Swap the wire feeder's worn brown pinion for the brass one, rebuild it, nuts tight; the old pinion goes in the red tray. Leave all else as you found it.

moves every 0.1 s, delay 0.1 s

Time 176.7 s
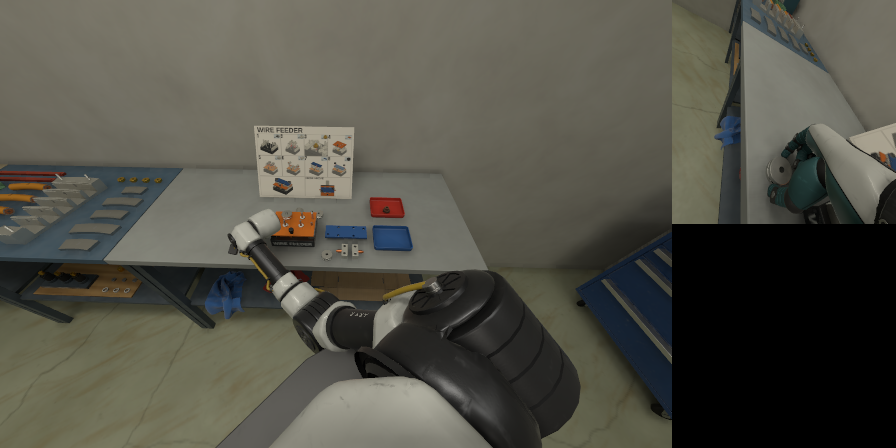C547 R427665370500600500420500560026t515518624i515575626m506544574r490540566l479539559e493621292 E457547

hold
Rt500505500i500495500
hold
Ri500495500
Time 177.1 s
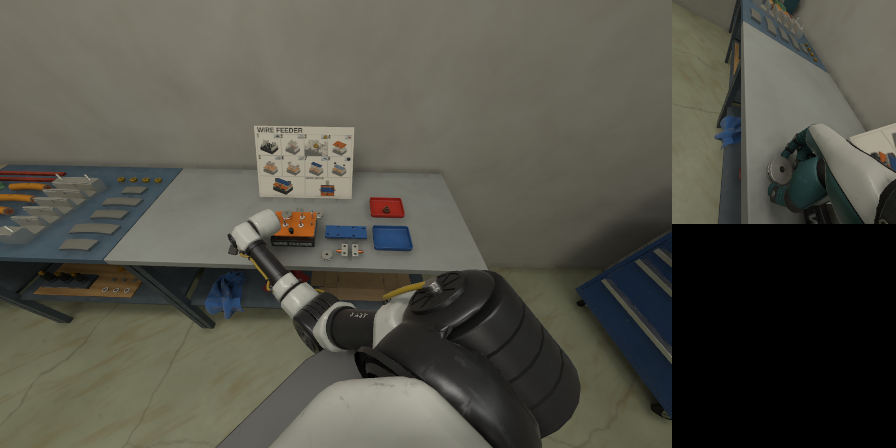C547 R427665370500600500420500560023t516520624i515573626m506544574r490540566l479539559e493621292 E457547

Rt500502500
Rt500507499i501492498m500500499r500500499l500500499
Rt500513498i501487497m500500497r500500497l501500497
R500495499t501514497i502486497
R500488499t501516497i502486497m500500497r500500497l501501497
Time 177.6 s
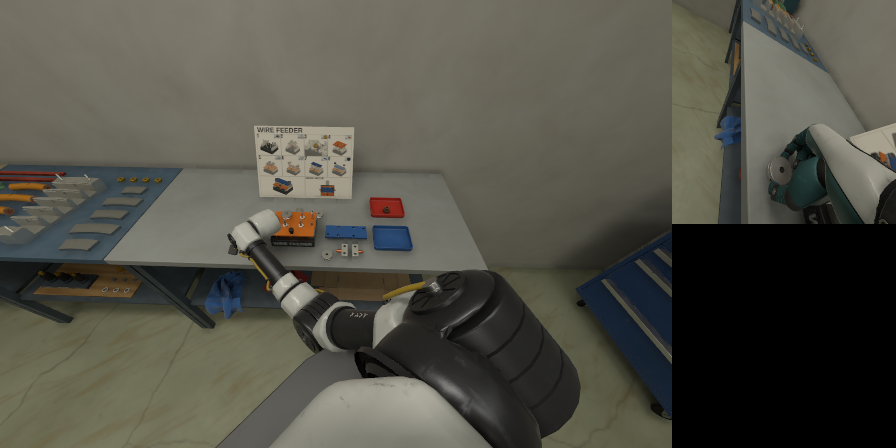C547 R427665369500600500420500560021t515521624i515570625m506544573r490540564l479539558e493621292 E457547

R501477500m500500497r500500497
R502465501m500500497l500500498
R509457506i501485496m500500497r500500497l500500498
R519455513
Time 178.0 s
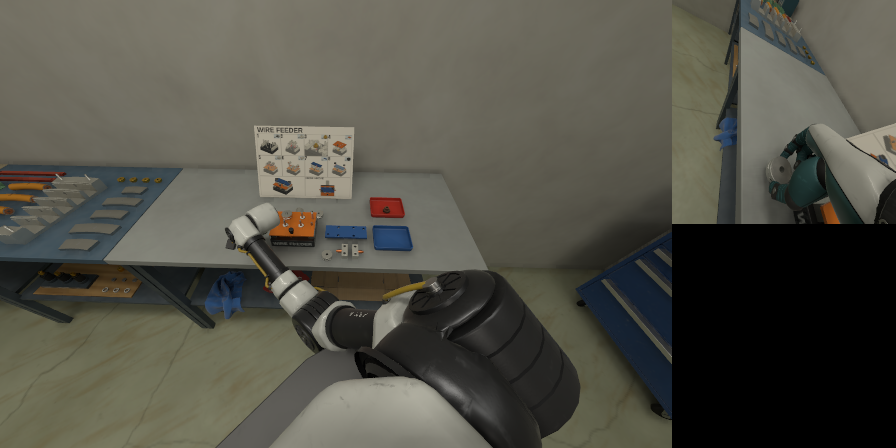C547 R428657370500600500420500560020t515522625i516571625m506544569r490540561l479540555e492621292 E457547

R531456521m500500497r500501497l500501498
R540459529
R544469531m500500497l500501498
R540482528m500501498r499501499
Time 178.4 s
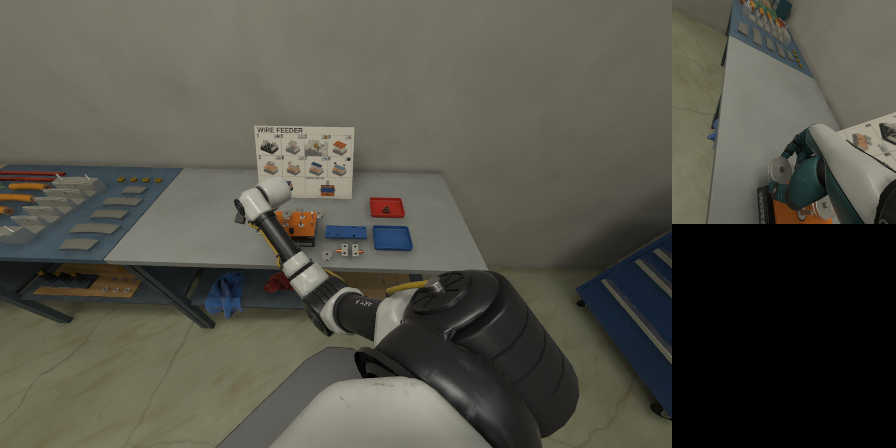C547 R439640379500600500420500560020t515522625i515570625m506544565r491541557l479540552e499619302 E457547

R531493521
R521499513
R511501506r500501499l500501500
R504500502
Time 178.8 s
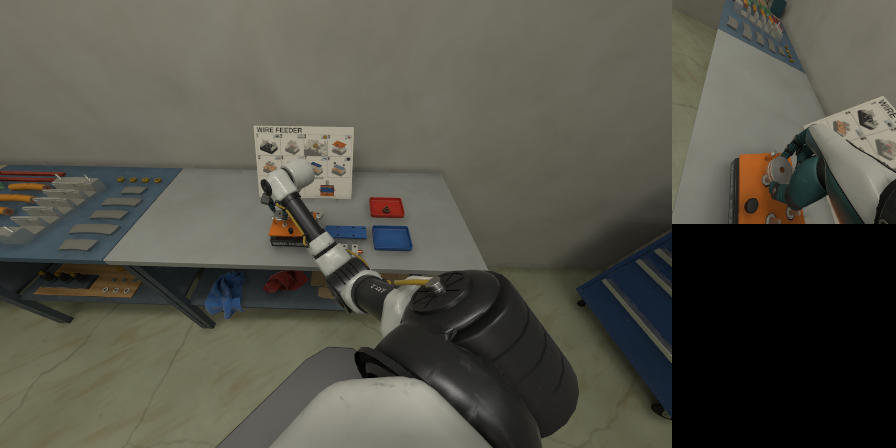C547 R452636388500600500420500560020t515522625i515570625m506545563r490542557l478541551e509617311 E457547

hold
hold
hold
R500502499
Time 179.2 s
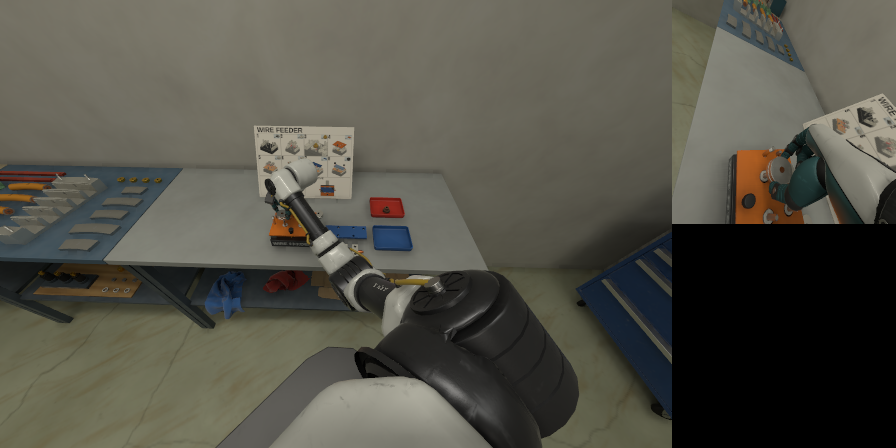C547 R453636389500600500420500560020t515522625i515570625m506545563r490543556l478542551e511617312 E457547

R500507498
R499513498
R499515498
R500516498
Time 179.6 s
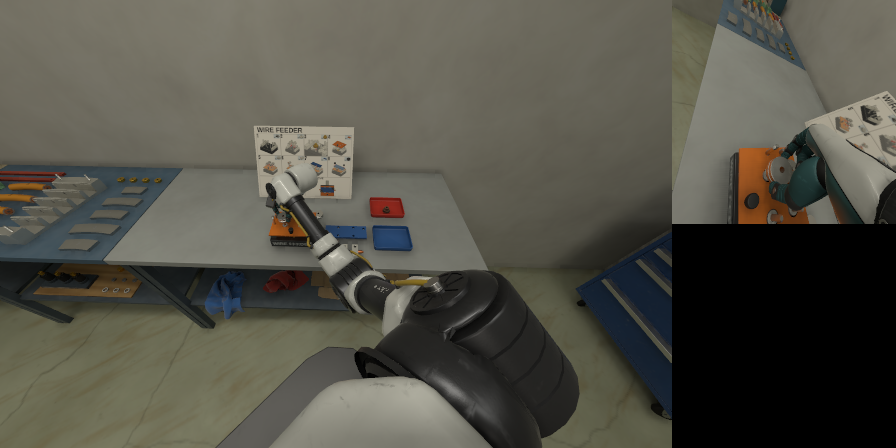C547 R453641389500600500420500560020t515522625i515570625m506545563r490543556l478542551e511618311 E457547

R500515498
R500510498
R500505499
hold
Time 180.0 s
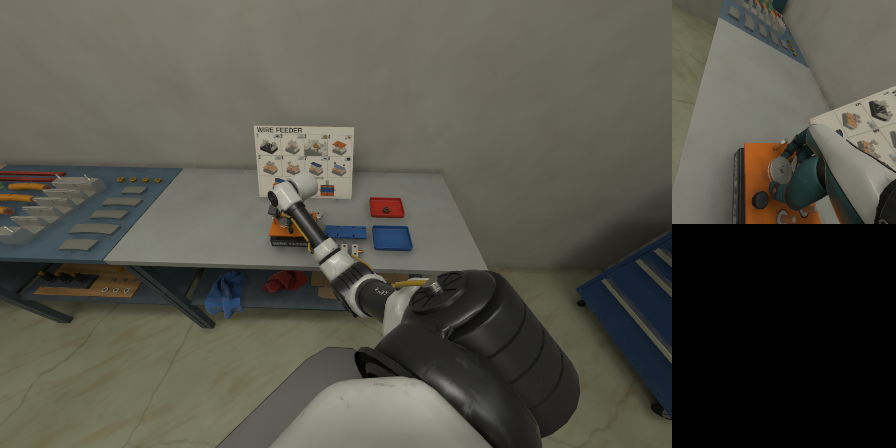C547 R453647389500600500420500560020t515522625i515570625m506545563r490543556l478542551e512619309 E457547

hold
R500499498
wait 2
R500494498
R500489498
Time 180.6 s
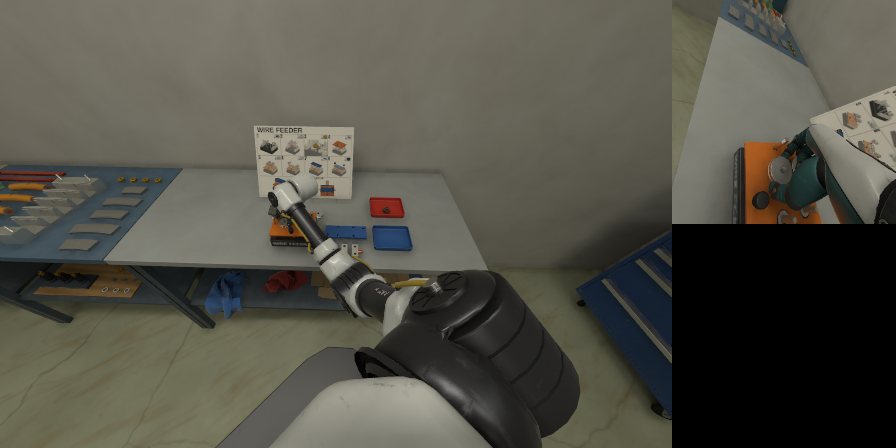C547 R453647389500600500420500560020t515522625i515570625m506545563r490543556l478542551e512619310 E457547

R500484499
R500481499
R500480499
R500481499
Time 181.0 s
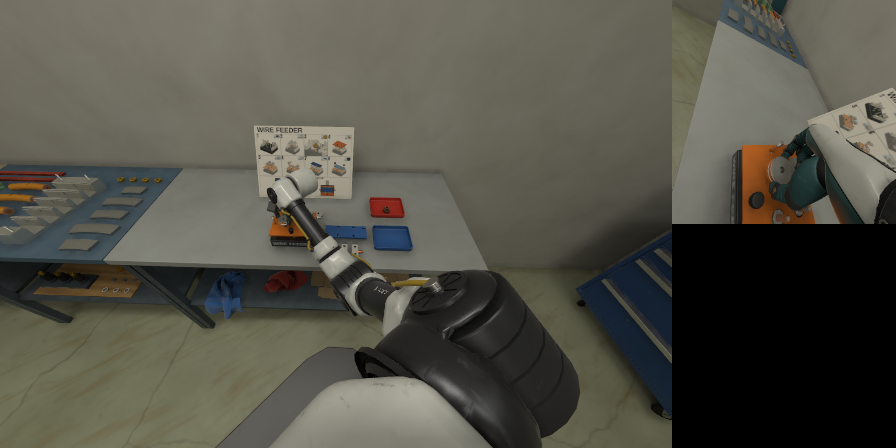C547 R453642389500600500420500560020t515522625i515570625m506545563r490543556l478542551e511618310 E457547

R500484499
R500488499
hold
hold
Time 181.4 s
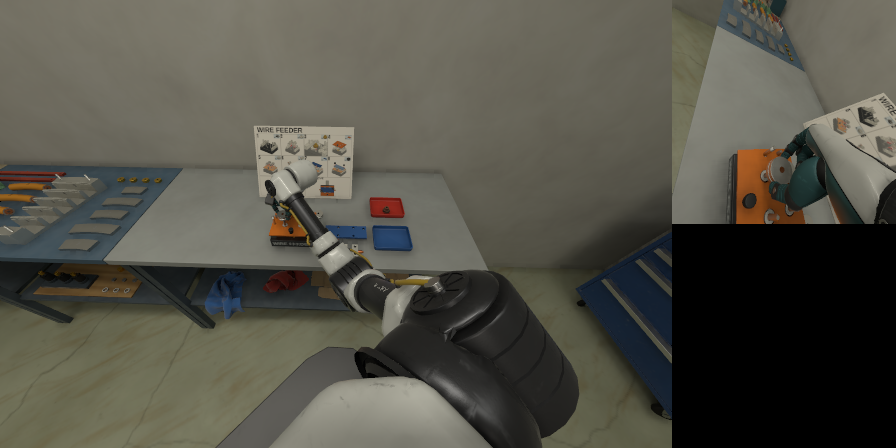C547 R453637389500600500420500560020t515522625i515570625m506545563r490543556l478542551e511617312 E457547

hold
hold
Rt502515496
hold
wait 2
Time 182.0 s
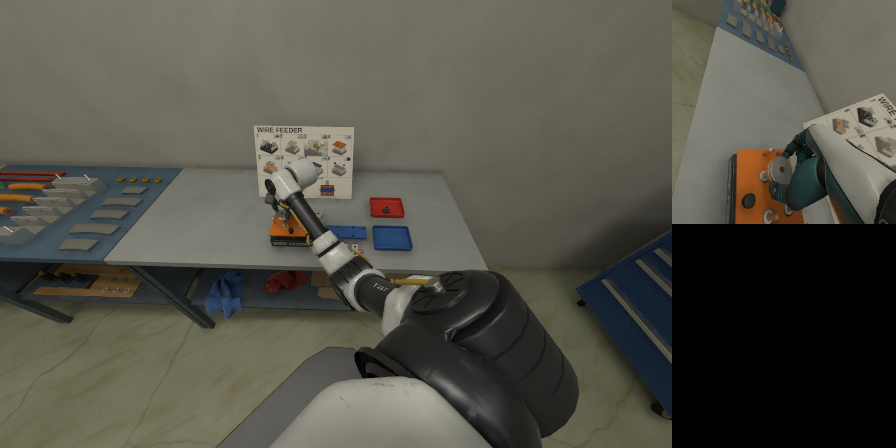C547 R453637389500600500420500560020t515522624i515570625m506545563r490543556l478542551e511617312 E457547

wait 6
R500502498
R500507498
R500512498
R500515498
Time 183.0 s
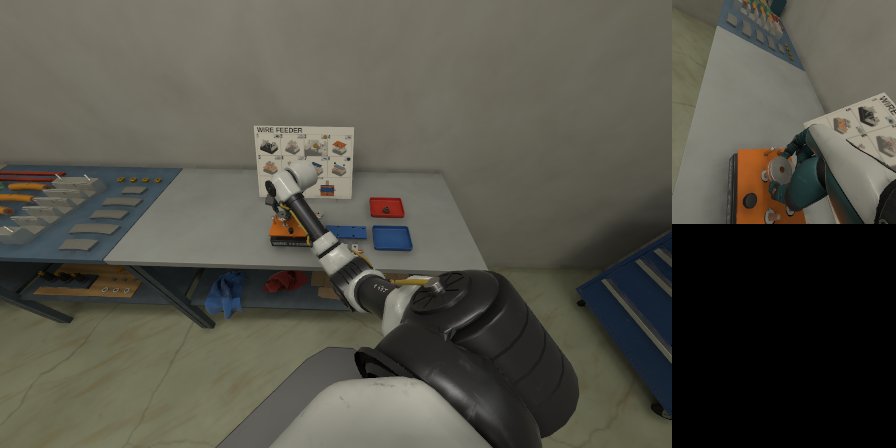C547 R453638389500600500420500560020t516522624i515570625m506545563r490543556l478542551e511617312 E457547

R500516498
R500515499
R500510499
R500505498
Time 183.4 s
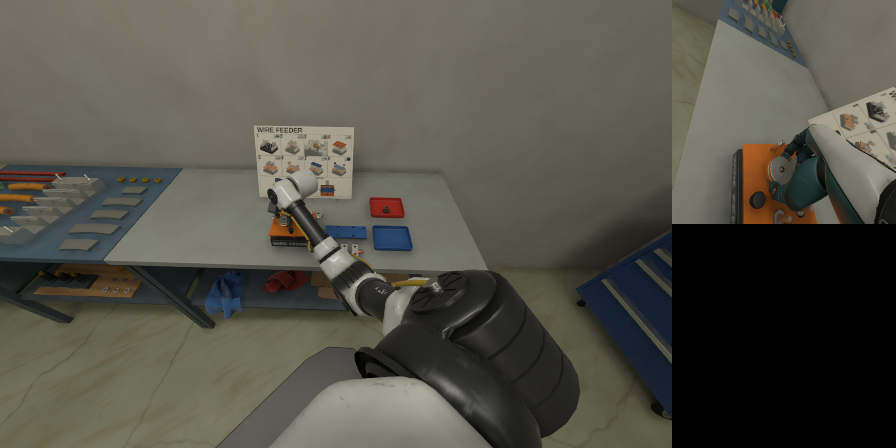C547 R453645389500600500420500560020t516522624i515570625m506545563r490543556l478542551e512619310 E457547

R500501498
hold
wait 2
Rt501512498i501489498
R500497499t500504499i500496499
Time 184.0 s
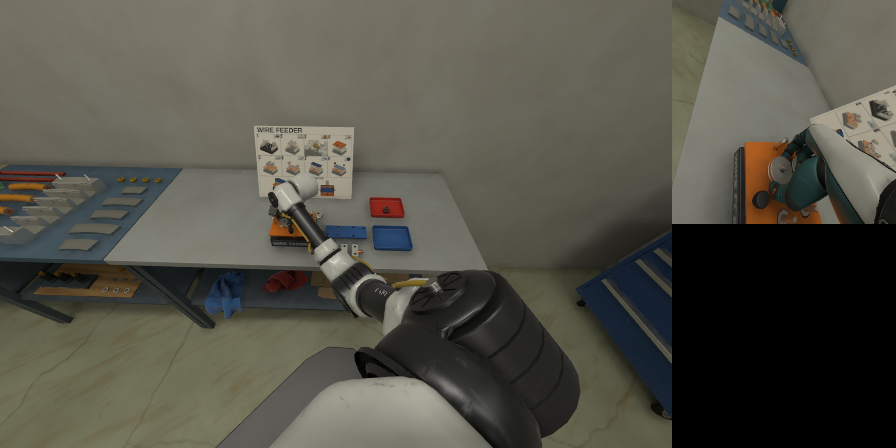C547 R453647389500600500420500560020t516522624i515570625m506545563r490543556l478542551e512619309 E457547

R500496499t500499500i500501500
R500495499t500497500i500503500
R500489499t500497500i500503500
R501483500
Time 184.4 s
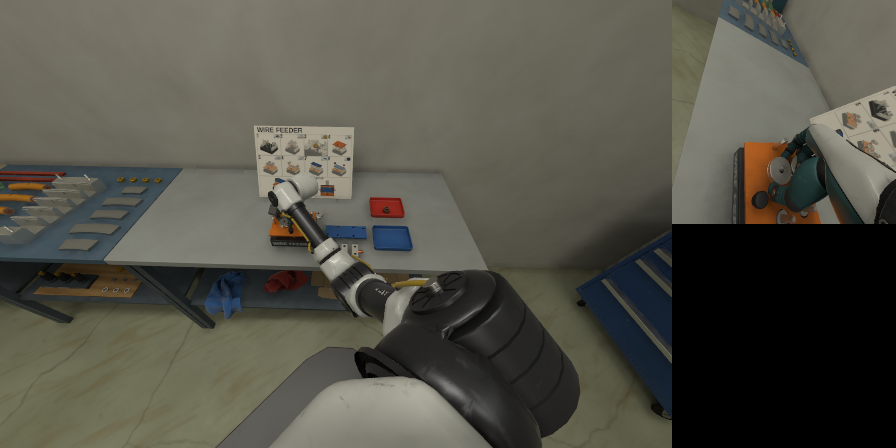C547 R453646389500600500420500560024t516520624i515573625m506545563r490543556l478542551e512619310 E457547

R506478505501502500500i500502500m500499503r500499502l500499502
R513477512500505500500m500499507r500499504l501498503
R524484522500509500500m500498507r500497505l501498506
R532493531500511500500m500500506r500499506l500500504
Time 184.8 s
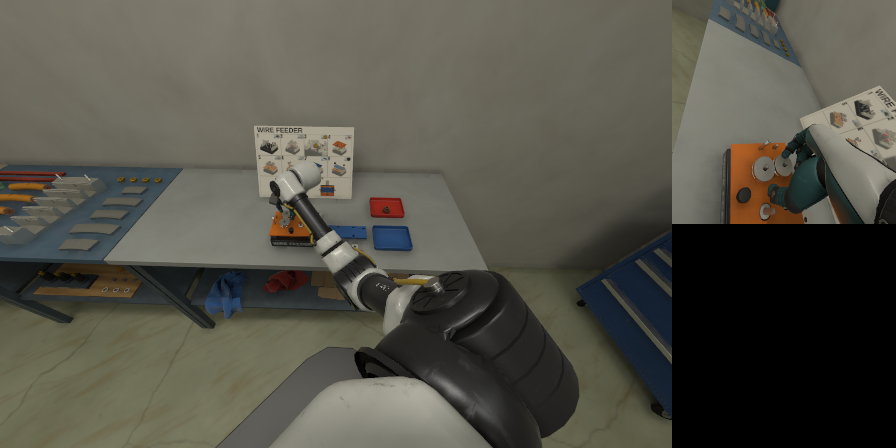C547 R457638393500600500423500564026t515518624i515575625m506543568r490541559l478540554e513617313 E457547

R538500538500513500500m500500504l500500503
R539505539500514500500m500501503r500501503l500500502
R537518536500514500500r500500502
R532530531501512500500r500500502l500500501
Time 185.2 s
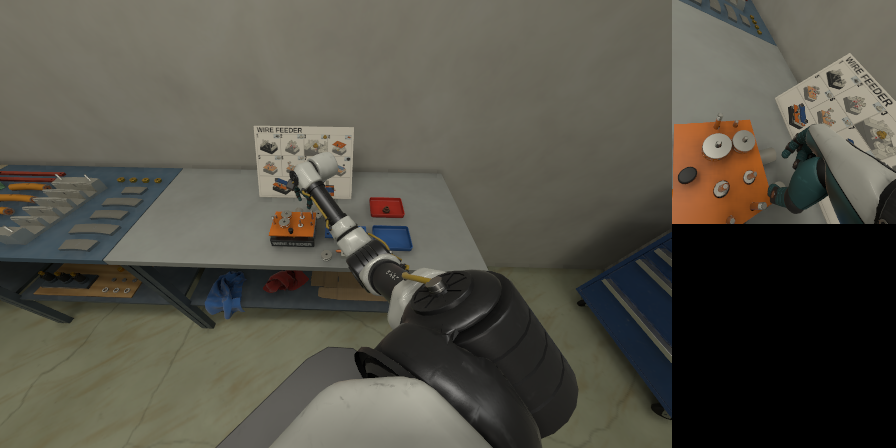C547 R472640409500600499436501577026t515518624i515576625m506544573r490541564l478540558e521612320 E457547

R523534521501508500500
R515532513501505500500l501499501
R506524505
R501515500
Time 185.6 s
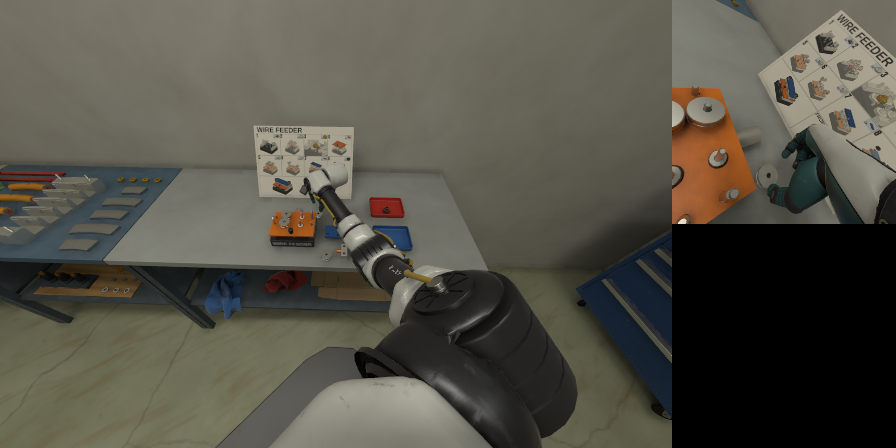C547 R481654417500600499445500583026t515518624i515576625m506544574r490540566l479539559e523610323 E457547

R499506498
hold
R500498498
hold
hold
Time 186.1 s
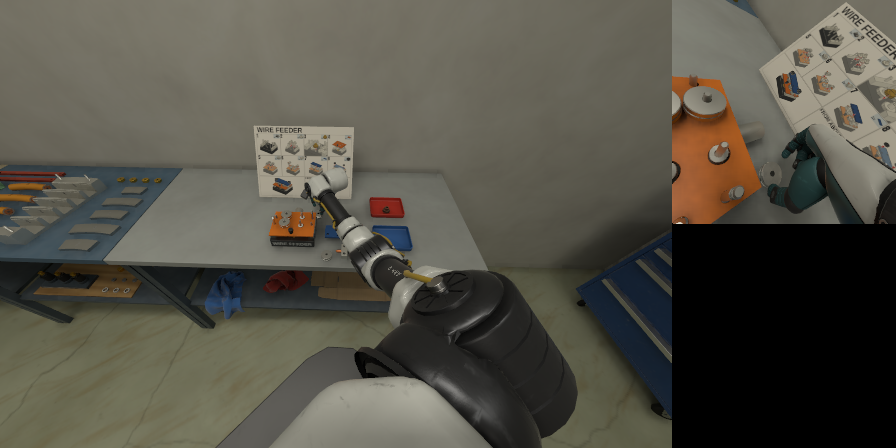C547 R481657418500600500445500583026t515518624i515576625m506544574r490540566l479539559e522610323 E457547

R500502498
R500507498
R500512498
R500514499
R500511499
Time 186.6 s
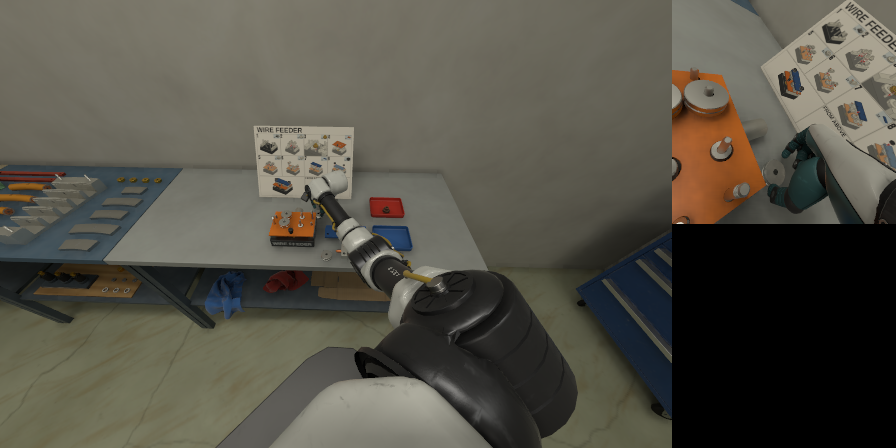C547 R481660418500600500445500583026t515518624i515576625m506544574r490540566l479539559e521610322 E457547

R500507499
hold
R500499498
hold
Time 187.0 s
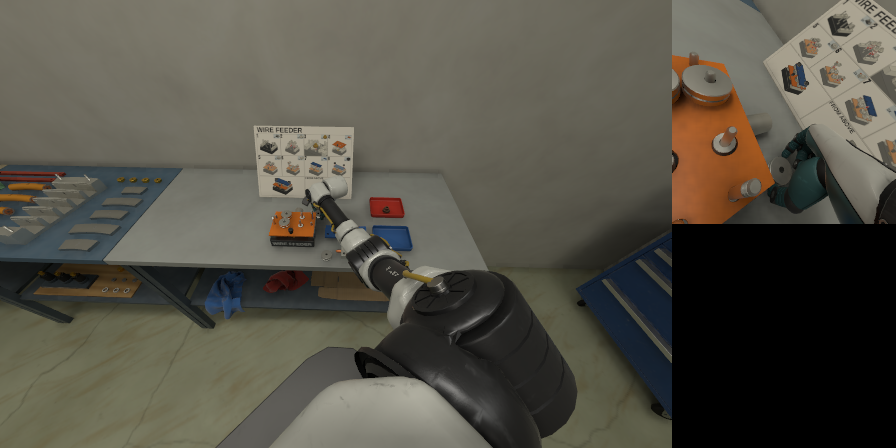C547 R481665418500600500445500583026t515518624i515576625m506544574r490540566l479539559e520610322 E457547

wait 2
Rt499505500i500495500
hold
Ri500495500
Rt500501500i500498500
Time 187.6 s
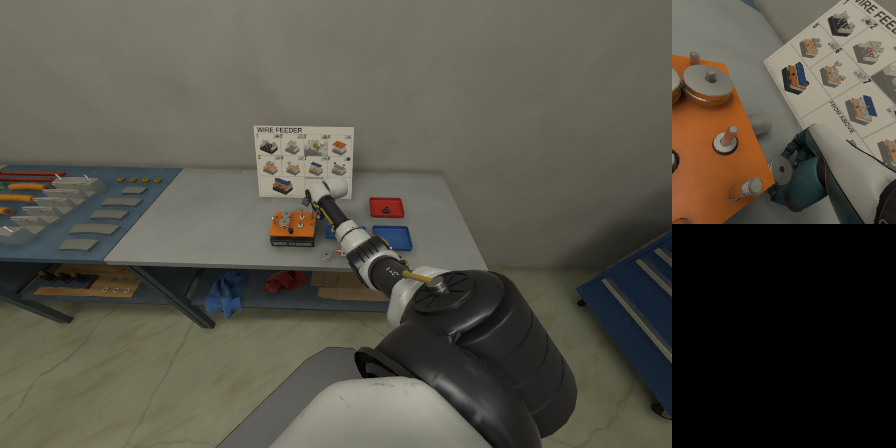C547 R481665418500600500445500583022t515521624i515573625m507544574r490540566l479539559e520610322 E457547

Rt501506499i501493499m500500499r500500499l500500499
Rt501512497i502487497m500500497r500500497l500500497
R500493499t501514497i502486497l501500497
R500485498t501515497i502485497m500500497r500500497
R500473498t501514497m500500497r500500497l501501498
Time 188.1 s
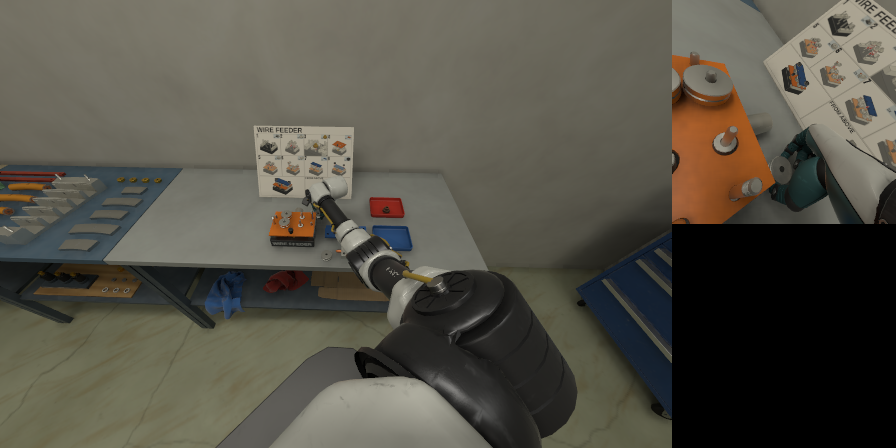C547 R481664418500600500445500583020t515522624i515571625m507544571r490540564l479539557e521610322 E457547

R499460497m500500497l500500498
R494451491500496500500m500500497r500500497l500500498
R486449479500490500500m500500497r500500497l500500498
R478454468500484500500
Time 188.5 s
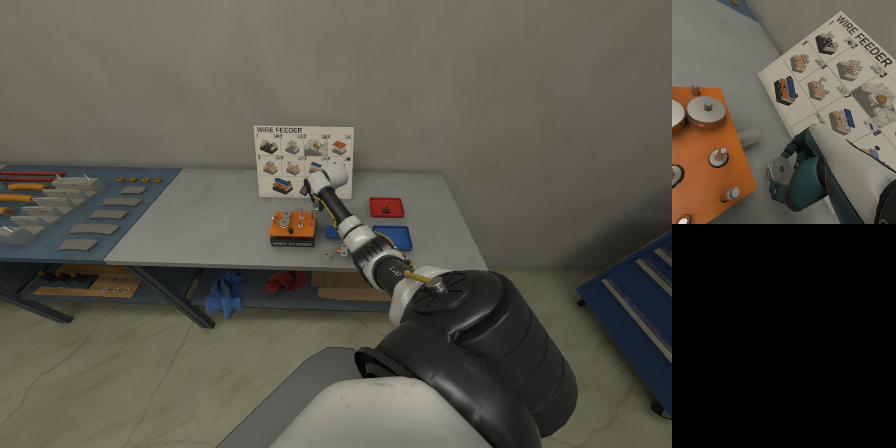C547 R480650416500600500443500583020t515522624i516570626m507544568r490540561l479539555e524610322 E457547

R473463460500479500500m500500497r500501497l500501498
R474478462500480500500
R480492471499485500500
R489500483499492500500t502514497m500501499r499501499l500501499
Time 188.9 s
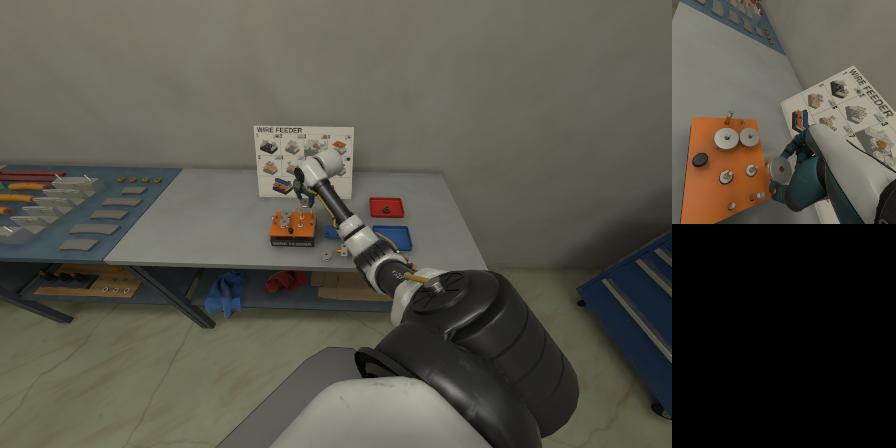C547 R471636403500600501425499566020t515522624i516570626m507544564r490541557l479540552e525613320 E457547

hold
hold
R500498499r500502499l500501500
hold
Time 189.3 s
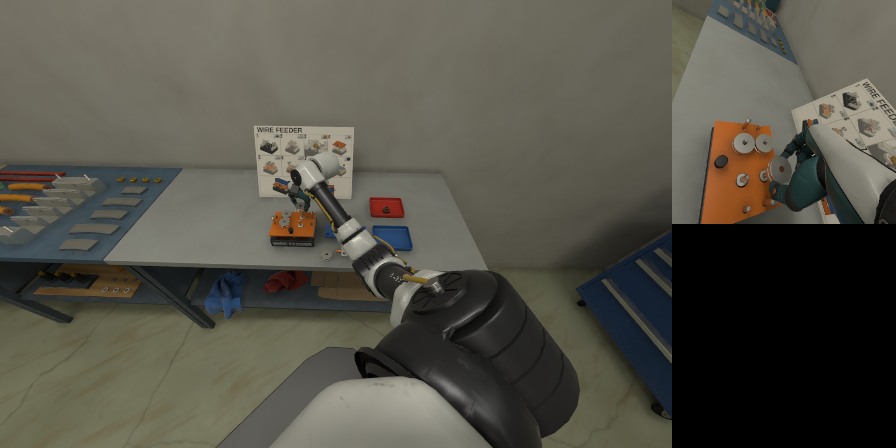C547 R468636399500600500420500560020t515522624i516570626m507545563r490542556l478541551e524614319 E457547

hold
hold
R499497498
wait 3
R500502499
R500507499
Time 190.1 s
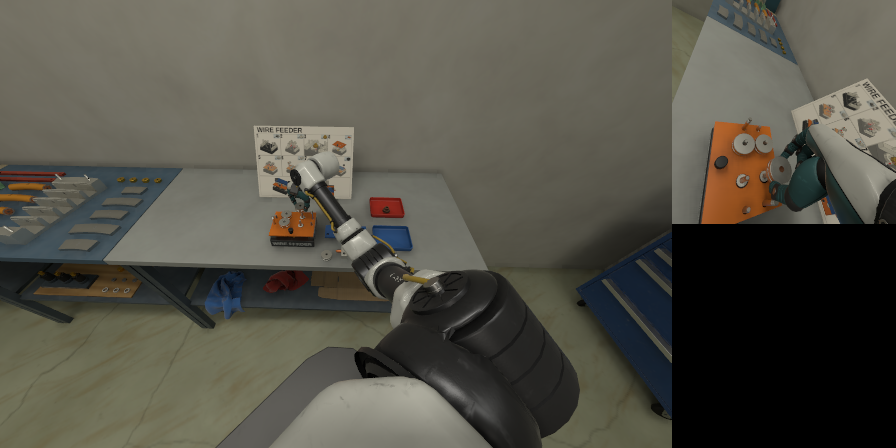C547 R468636399500600500420500560020t515522624i516570626m507545563r490543556l478542551e524614319 E457547

R500513498
R500515498
R500516498
R500514499
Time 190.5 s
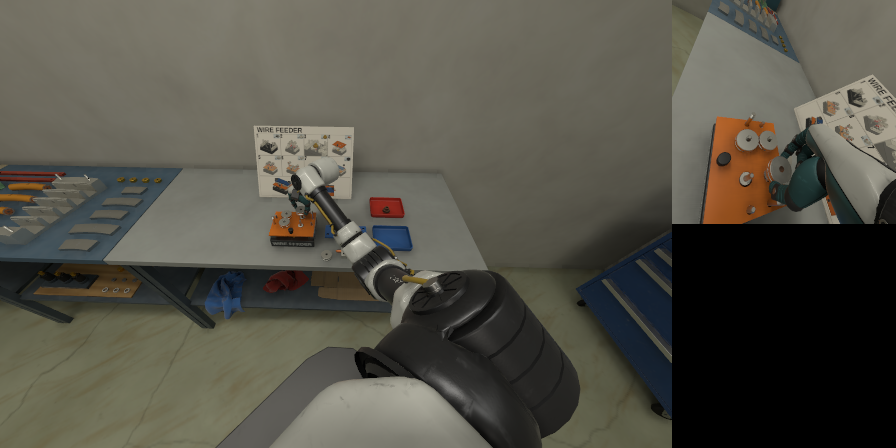C547 R468642399500600500420500560020t515522624i516570626m507545563r490543556l478542551e524615318 E457547

R500511499
R500505499
R500501498
hold
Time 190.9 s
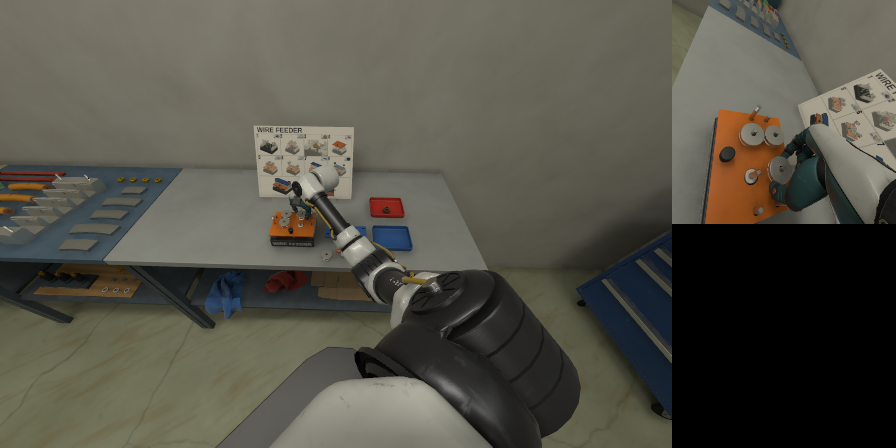C547 R468647399500600500420500560020t515522624i516570626m507545563r490543556l478542551e524616316 E457547

hold
hold
Rt501507499i500493499
R500497499t500501500i500500501
R500496499t500498500i500502500
